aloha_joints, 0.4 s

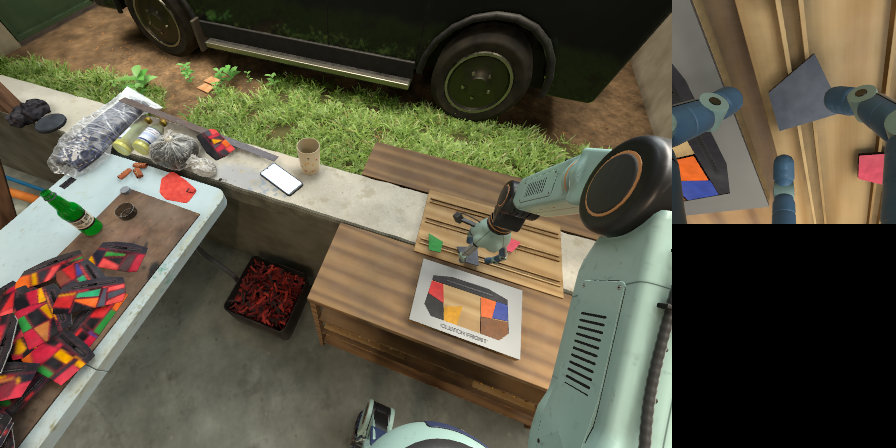R joints -3 52 90 0 32 40, 540 34 62, 0 0 -100, 81 -59 0, 66, tips 0 -41 146, 35 20 146, -36 20 146. Torso joints 307. Base. Camera 33 239 808, 49 22 -84, 42 -91 0
[-0.059, 0.915, 1.568, -0.003, 0.561, 0.693, 0.46, 0.000, -0.041, 0.146, 0.035, 0.020, 0.146, -0.036, 0.020, 0.146, 0.307, 0.000, 0.000, 0.000]

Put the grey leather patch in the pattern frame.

[-0.059, 0.980, 1.491, -0.014, 0.564, 0.682, 0.47, 0.000, -0.041, 0.146, 0.036, 0.020, 0.146, -0.036, 0.020, 0.146, 0.307, 0.000, 0.000, 0.000]
